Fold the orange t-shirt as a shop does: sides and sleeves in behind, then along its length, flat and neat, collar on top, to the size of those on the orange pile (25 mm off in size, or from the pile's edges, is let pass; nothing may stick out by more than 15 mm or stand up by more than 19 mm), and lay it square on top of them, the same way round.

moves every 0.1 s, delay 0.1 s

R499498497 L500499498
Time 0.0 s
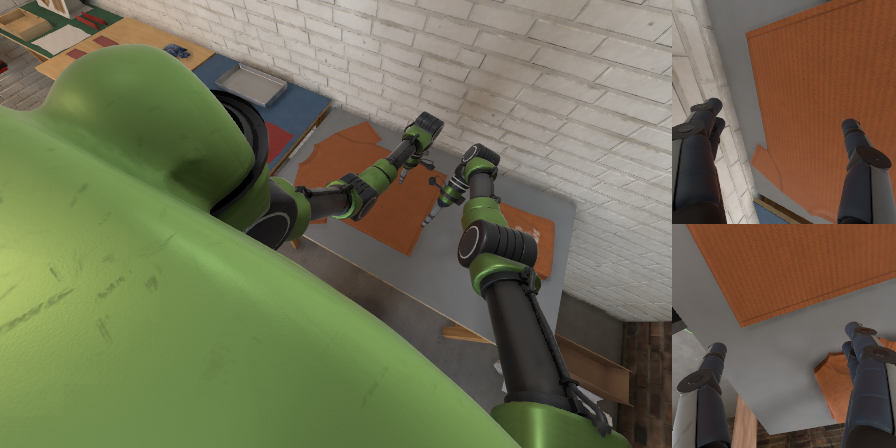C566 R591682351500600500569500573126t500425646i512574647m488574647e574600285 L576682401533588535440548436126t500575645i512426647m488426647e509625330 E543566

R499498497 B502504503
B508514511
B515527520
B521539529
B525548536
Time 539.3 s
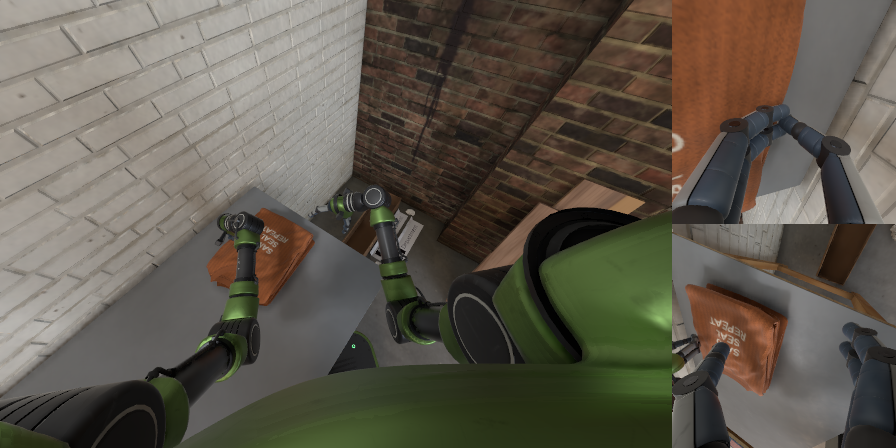C558 R497679363460591508590541482125t500429646i512571646m488570647e552655273 L397699361463591516416459536000t500503645i512498646m488498646e444651260 E485558

L496482491
L496487490
L495493488t500502501i500499500m500498500
L494496484i500498500
L491498479t500503500m500498500
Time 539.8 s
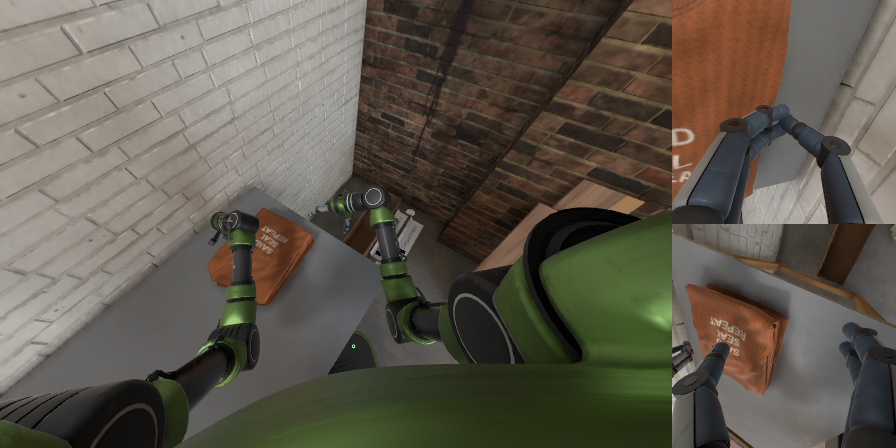C558 R497679364460591508590541482125t500429646i512571646m488570647e551655273 L395693358463591517416459536000t500504645i512497646m488497647e444652257 E485558

L489499475t500501500
L487499472i500501500m500500499
L486500470t500499499m500501499
L486499468
L485499468
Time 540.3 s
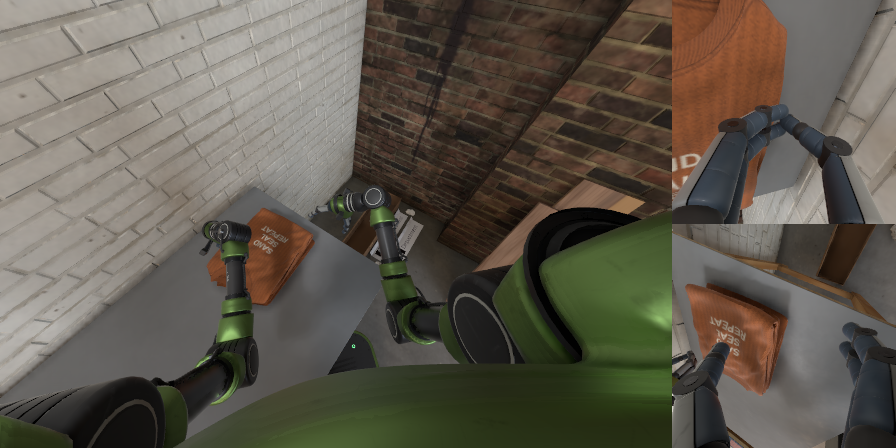C558 R497679364460591508590541482125t500429646i512571646m488570647e551655274 L391693348463591517416460536000t500504644i512496646m488496646e444654249 E485558

L486499468499499501500t500499500i500501499
L487500470m500501500
L489499474
L491500478
L493500484
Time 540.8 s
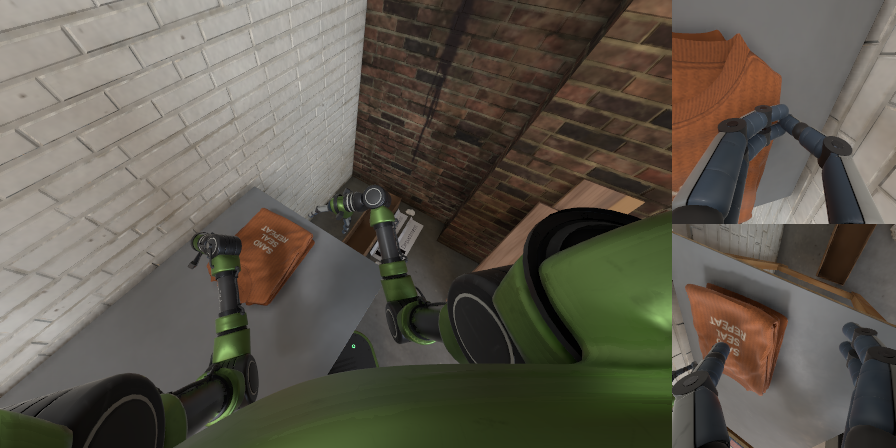C558 R497679364460591508590541482125t500429646i512571646m488570647e551655274 L386693337462591516416459536000t500504644i512496646m488496646e445656239 E485558

L495502489
L498510494i500501500
L499518497
L499522499
L498521500
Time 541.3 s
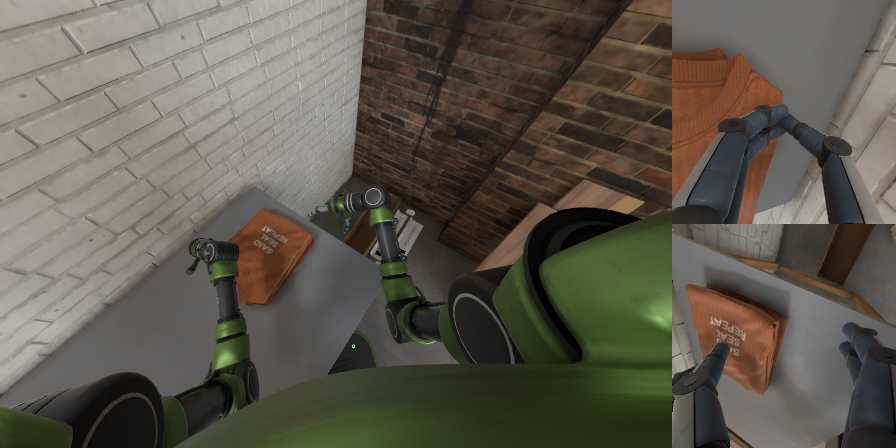C558 R497679364460591508590541482125t500429646i512571646m488570647e551655274 L384696333462591515416459536000t500504644i512496646m488496646e446656236 E485558

L498516501t500500499
L497512501
Lt500497499i500502499m500504499
Lt500493498i500505498m500506498
Lt500492497i500506497m500507497
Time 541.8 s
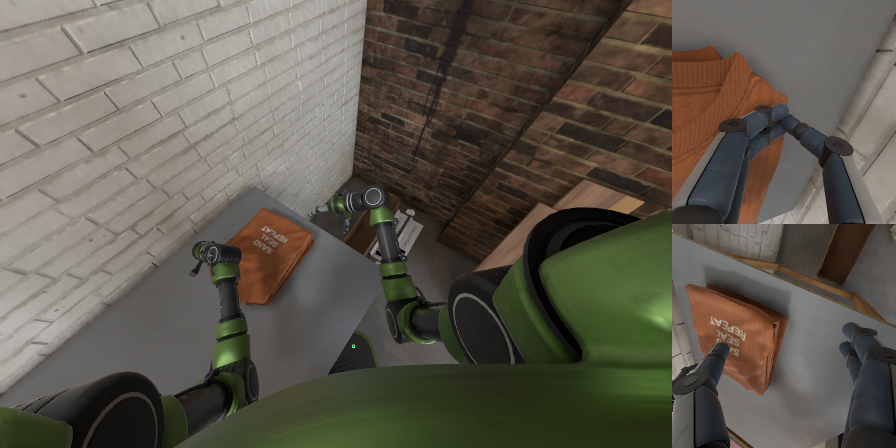C558 R497679364460591508590541482125t500429646i512571646m488570647e551655274 L383702334462591515416459536000t500504644i512497646m488497646e446656237 E485558

hold
Lt500493497m500507497
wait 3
L500502499
L500505499
L500507499
L501508499
L501509499
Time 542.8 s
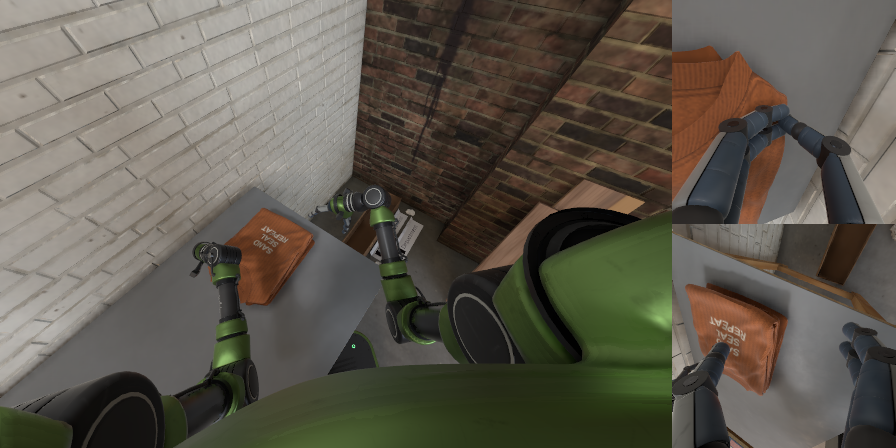C558 R497679364460591508590541482125t500429646i512571646m488570647e551655274 L383703334462591515416459536000t500503644i512497646m488498646e446656237 E485558

L501509499
L500510499
L500510499
hold
Li500505498
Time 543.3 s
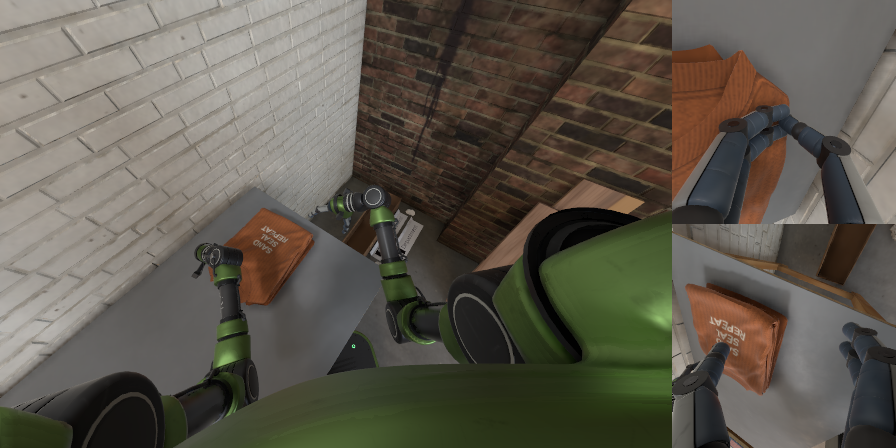C558 R497679364460591508590541482125t500429646i512571646m488570647e551655274 L383706334462591516416459536000t500503644i512498646m488500645e445656237 E485558

hold
L499507500
L500507499
L500507499
L500507499
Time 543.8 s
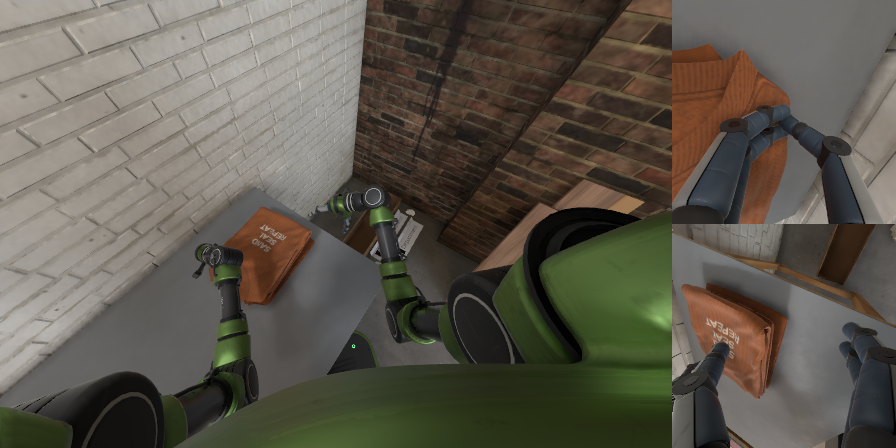C558 R495680364460591508589541481125t500429646i512571646m488570647e548656274 L380707335462591516416459536000t500503645i512498646m488500645e442657238 E485558

hold
hold
L500507499
hold
L500500500500500500500
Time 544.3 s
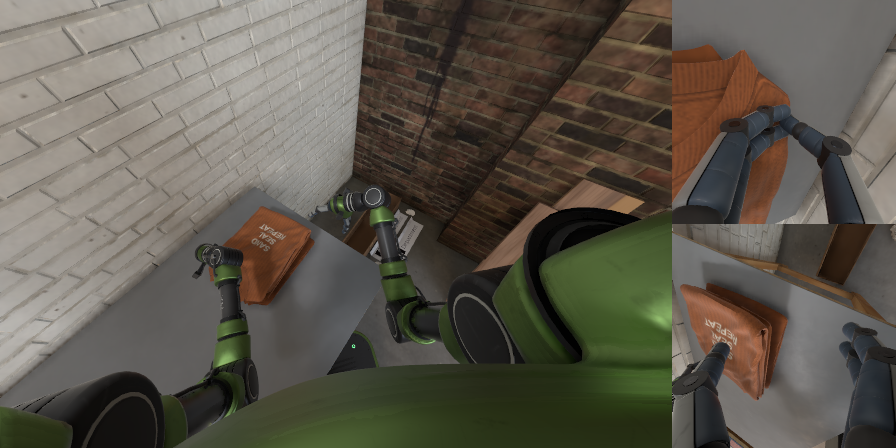C558 R495680364460591508589541481125t500429646i512571646m488570647e548656274 L380707335462591516416459536000t500504645i512499645m488501645e442657238 E485558

hold
L500500499
L500497499499500500500
L499492499
L499485499
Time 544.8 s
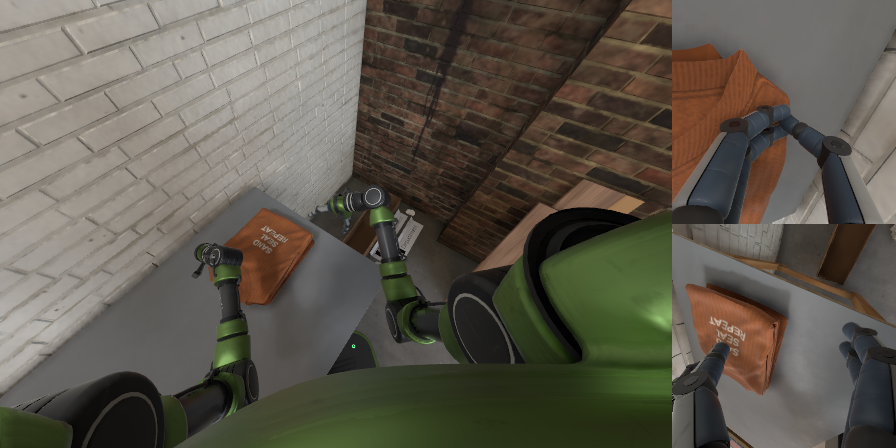C558 R497679364460591508590541482125t500429646i512571646m488570647e551655274 L383705334462591516416459536000t500504645i512498646m488500645e445656237 E485558

L499479499
L499475498
L499474497
L498477497t500503501i500496501m500496501
L498480497t500531507i500466506m500466506
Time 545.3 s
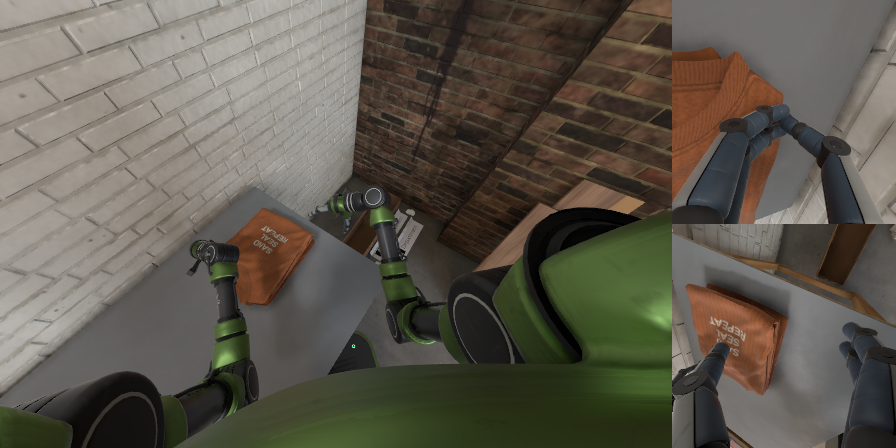C558 R497679364460591508590541482125t500429646i512571646m488570647e552655274 L383698334462591516416459536000t500503644i512498646m488498646e446656236 E485558

L496483497499500498500t500554505i500448504m500448504
L493485495498500496500t500559500i500446501m500441500
L489487493497500494500t500545495i500462498
L485488489497500493500i500474495m500474495
L481488487497500493500t500511497i500486496
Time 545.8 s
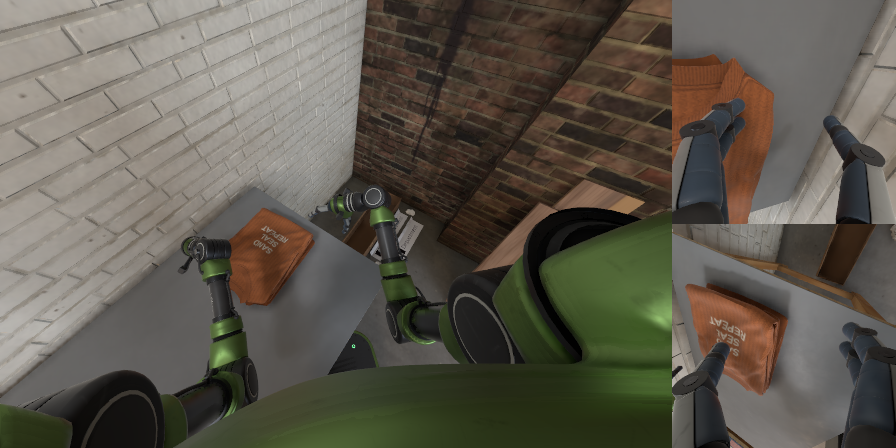C558 R497679364460591508590541482125t500429646i512571646m488570647e551655274 L381692332465593514415463536101t500561648i512444651m488442650e445656237 E485558

L479489485497500493500
L478491484497500493500
L478494484497500492500
L478496485497500492500
L479497485497500493500
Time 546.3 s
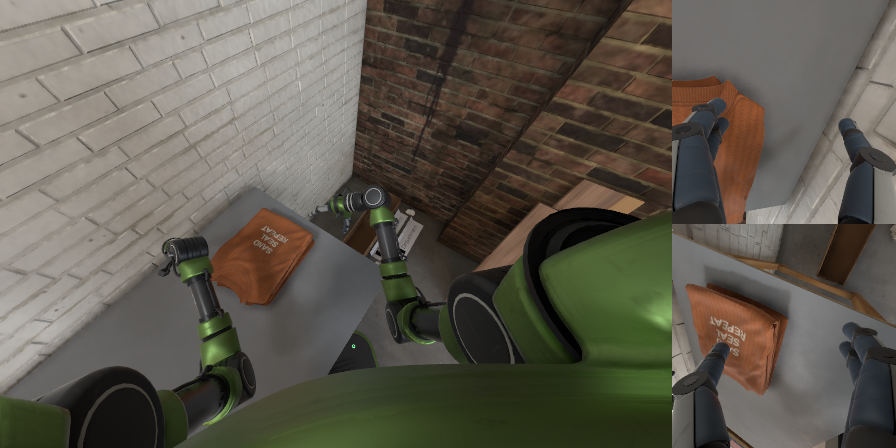C558 R497679364460591508590541482125t500429646i512571646m488570647e552655274 L373688327475596510411473538125t500572646i512430647m488430647e443656240 E485558

L480499485497500493500
L480500485497500493500
L480501486497500493500
L480502486497500493500
L481503487497500493500
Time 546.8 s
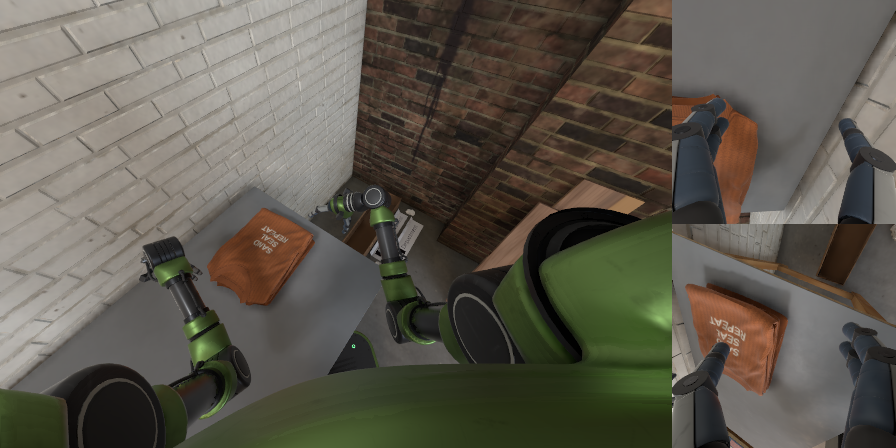C558 R497679364460591508590541482125t500429646i512571646m488570647e552655274 L365688322485599506409484539125t500572646i512430647m488430647e439655243 E485558

L482503487497500494500
L485503489498500495500
L489503491498500496500
hold
hold
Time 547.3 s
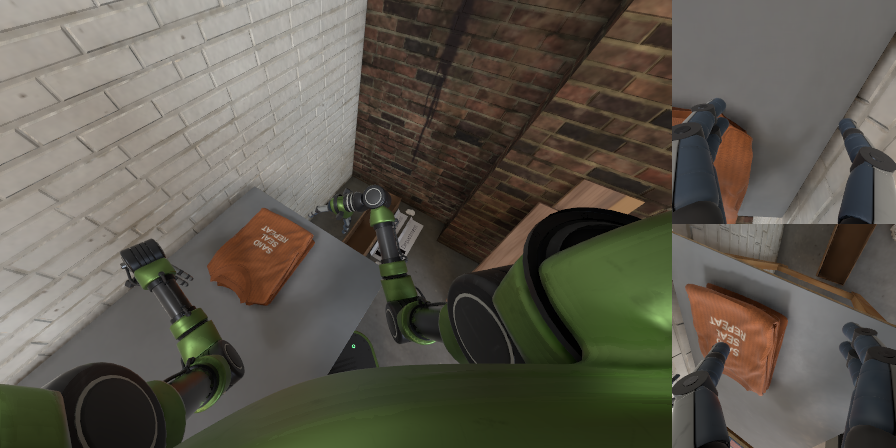C558 R497679364460591508590541482125t500429646i512571646m488570647e552655274 L359690317493600503408493539125t500572646i512430647m488430647e434654245 E485558

L499500498
hold
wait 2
L502498501500501499500t500494500i500506500m500505500
L504497504499501498500t500488500i500512500m500511500
L507496508498501496500t500488500i500512500
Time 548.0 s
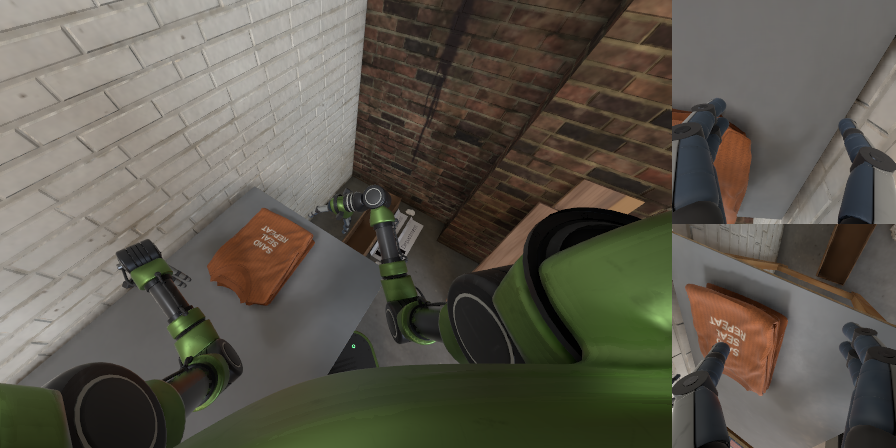C558 R497679364460591508590541482125t500429646i512571646m488570647e552655274 L358690317494600502408494539123t500571646i512431647m488431647e434654246 E485558

L509496512497500494500t500489500i500511500m500510500
L511495515497500492500t500489500i500511500m500510500
L513495517496500490500t500489500i500512500m500510500
L515495519496500490500t500489500i500511500m500510500
L515495519495501489500t500489500i500512500m500510500
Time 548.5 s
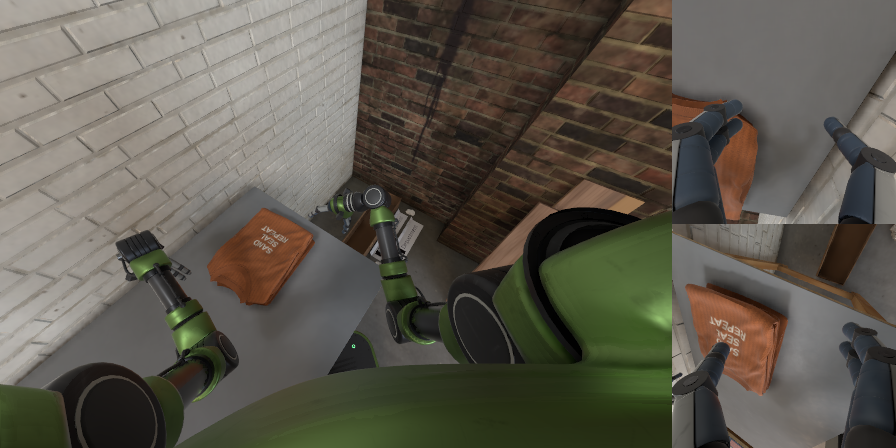C558 R497679364460591508590541482125t500429646i512571646m488570647e552655274 L361689321502600498408503540087t500552646i512449647m488447647e430652251 E485558

L515495519495501489500t500489500i500512500m500510500
L515496519495501489500t500489500i500512500m500511500
L516497519495500489500t500488500i500511500m500511500
L515497520496500489500t500495500i500505500m500512500
L515497520496500490500t500495500i500504500m500505500
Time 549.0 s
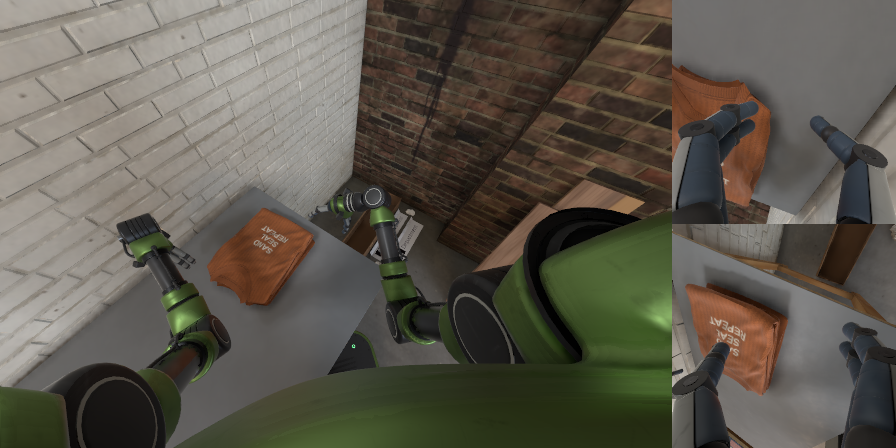C558 R497679364460591508590541482125t500429646i512571646m488570647e552655274 L367687329517598491410519540056t500536646i512466647m488462647e425649260 E485558

L515498520496501490500t500499500i500501500
L516499519496501490500t500495499i500504499m500502499
L516499520496501491500t500499500i500501500
L517500521496500492500t500496499i500503499m500504499
L518501522497500493500t500501500i500500501m500502500
